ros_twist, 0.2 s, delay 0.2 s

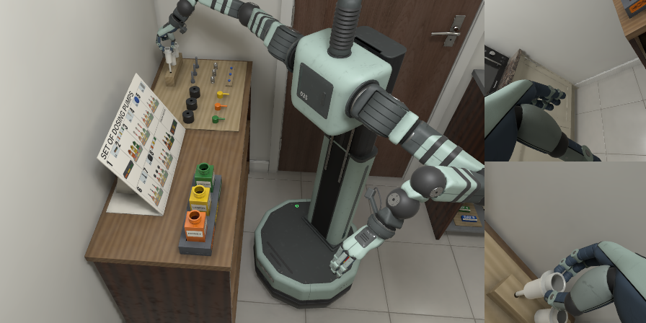R 281 -737 182, -1 0 -100, 81 -59 0, 21, tips 13 22 104, 20 55 105, 5 55 105, -8 35 50. L 341 417 193, 1 0 -100, -100 6 -1, 81, tips 13 10 103, 18 -89 104, 3 -89 105, -11 -90 102. Base. Camera 831 685 1067, -38 -57 -73, -84 55 0

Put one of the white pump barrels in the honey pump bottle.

right_twist: {linear: {x: 0.011, y: 0.037, z: 0.044}, angular: {x: 0.00, y: 0.00, z: 0.15}}
right_gripper: {position: 0.005}
right_thumb: {thumb_x: -0.003, thumb_y: -0.008, thumb_z: 0.000}
right_index: {index_x: 0.000, index_y: 0.000, index_z: 0.000}
right_middle: {middle_x: 0.000, middle_y: -0.005, middle_z: 0.000}
right_ring: {ring_x: 0.000, ring_y: 0.000, ring_z: 0.000}
left_twist: {linear: {x: 0.000, y: 0.000, z: 0.000}, angular: {x: 0.00, y: 0.00, z: 0.00}}
left_gripper: {position: 0.081}
left_thumb: {thumb_x: 0.000, thumb_y: 0.000, thumb_z: 0.000}
left_index: {index_x: 0.000, index_y: 0.000, index_z: 0.000}
left_middle: {middle_x: 0.000, middle_y: 0.000, middle_z: 0.000}
left_ring: {ring_x: 0.000, ring_y: 0.000, ring_z: 0.000}
cmd_vel: {linear: {x: 0.000, y: 0.000}, angular: {z: 0.00}}
